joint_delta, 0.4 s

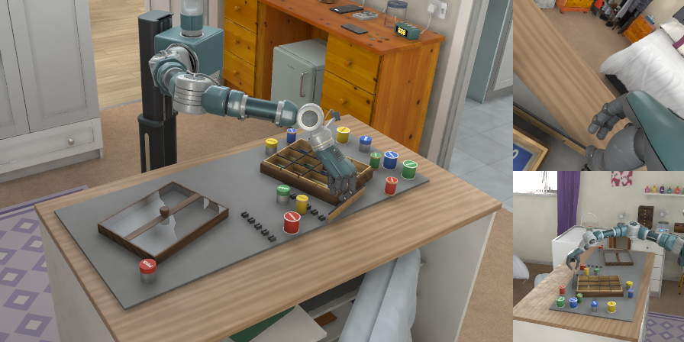R joints 106 47 -111 65 -96 55 -145, 718 -321 1032, -1 -1 -100, 98 -21 -1, 13, tips 15 33 124, 24 61 125, 7 61 125, -10 40 66, -22 39 59. Torso joints 678. Base. Camera 1087 -1645 1913, -36 78 -52, 90 44 4

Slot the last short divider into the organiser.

R470499492511472465539501t500499500i500500500m500500500r500500500l500500500 B500500500
